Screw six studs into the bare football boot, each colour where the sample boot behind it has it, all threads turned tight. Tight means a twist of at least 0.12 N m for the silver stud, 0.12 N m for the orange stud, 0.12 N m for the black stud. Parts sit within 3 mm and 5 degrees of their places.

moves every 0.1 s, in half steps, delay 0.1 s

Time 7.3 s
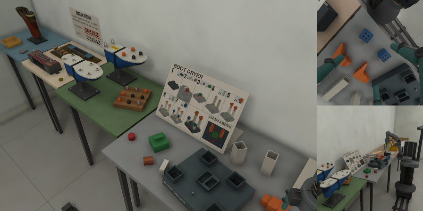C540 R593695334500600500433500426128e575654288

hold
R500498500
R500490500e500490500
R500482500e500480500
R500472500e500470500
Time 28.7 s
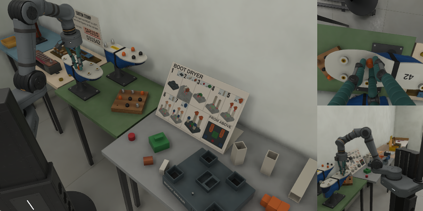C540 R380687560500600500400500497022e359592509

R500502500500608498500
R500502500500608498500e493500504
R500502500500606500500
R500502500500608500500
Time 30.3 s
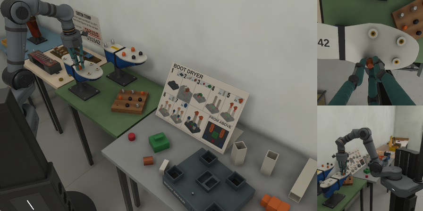C540 R380687560500600501600500500022e349593514

R498502498500588500500
R498502498500566500500
R498502498498536500500
hold
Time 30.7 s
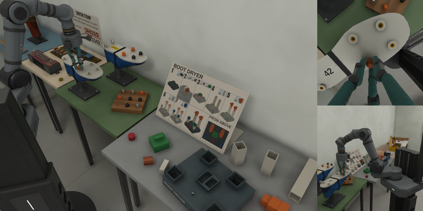C540 R380687560500600501580500440022e347593515

hold
R500502498500500500510
R500502498500500500508
hold
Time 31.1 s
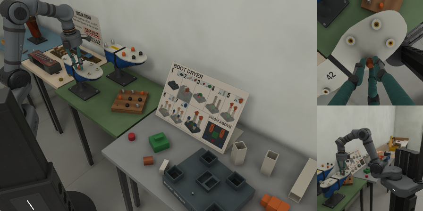C540 R380687560500600501577500436024e347593515

hold
R500498500498494500500
R500500500498464500500
R500500500500430500500
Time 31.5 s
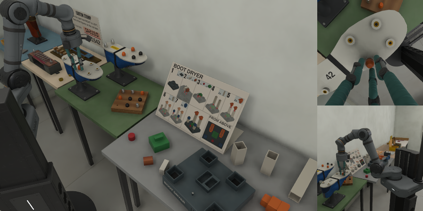C540 R380687560500600500578500437030e347594515

R500500500500408502500
R500500500500396502500
R500500500500392500500e516494491
R500500500500390500500
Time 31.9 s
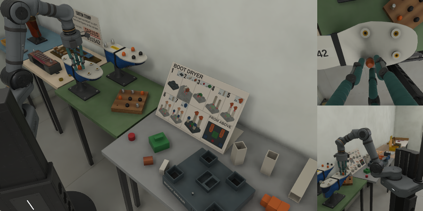C540 R380687560500600500600500496030e348593515

R502500500500392502500
R500500500500392502500
R498500500500390502500
R500500500500390502500
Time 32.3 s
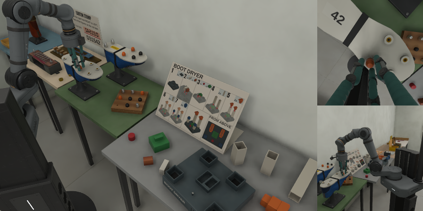C540 R380687560500600500571500570030e351592513

R502500500500392502500
R500500500500392500500
R500500502500392500500
R500500502500390502500
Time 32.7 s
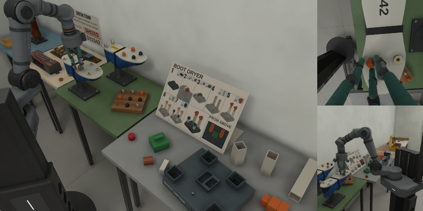C540 R380687560500600500497500600030e354592511

R500500500500392502500
R500500500500392502500
R500500500500392500500
R500500500500392500500
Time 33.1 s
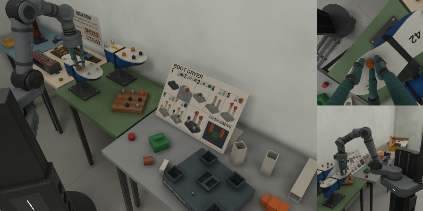C540 R380687560500600500425500566030e357592510

R500500500498392500500
R500500500498390502500
R500500500500392502500
R500500500500392502500
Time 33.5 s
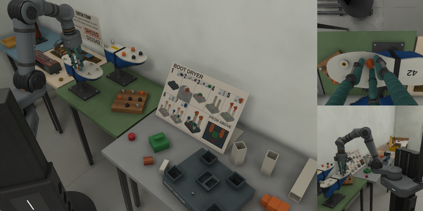C540 R380687560500600500400500490030e359592509

R500500500500390500500
R500500500500390500500
R500500500500392500500
R500500500498392500500
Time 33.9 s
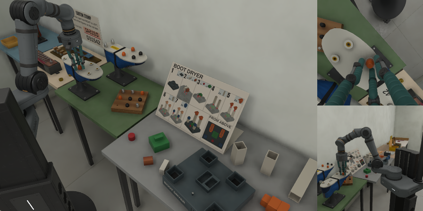C540 R380687560500600500439500421030e362592508

R500500500498392500500
R500500500500390502500
R502500500500392502500
R502500500500398500486
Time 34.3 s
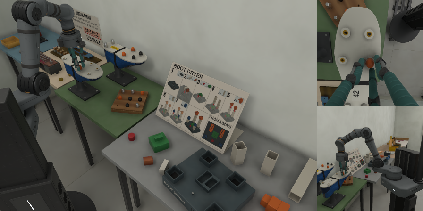C540 R380687560500600500517500401030e364593507

R500500500500434500500
R500500500500472500500
hold
hold
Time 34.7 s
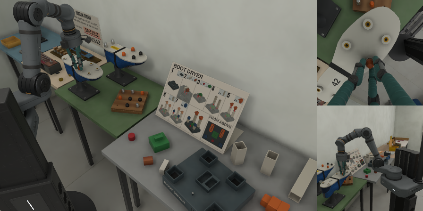C540 R380687560500600500563500422023e365593506

hold
R500500500500500500493
R500500500500500500504
hold
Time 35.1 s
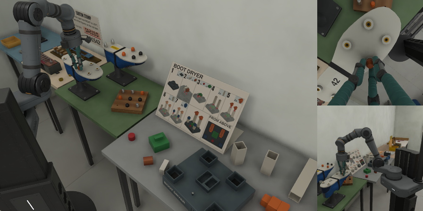C540 R380687560500600500563500423022e365593506

hold
R500500500500536500500
R500500500500572500500
R500500500500592500500
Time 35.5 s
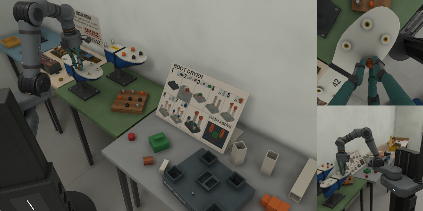C540 R380687560500600500555500416022e365593506

R500500500500600500500
R500500500500604500500e496500501
R500500500500606500500
R500500500500604500500
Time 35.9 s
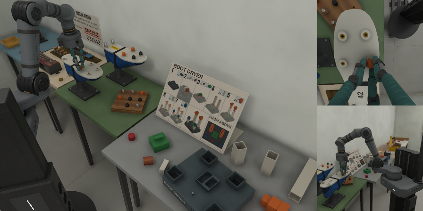C540 R380687560500600500485500401022e363593507

R500500500500606498500
R500500500500606498500
R500500500500606498500
R500500500500606498500
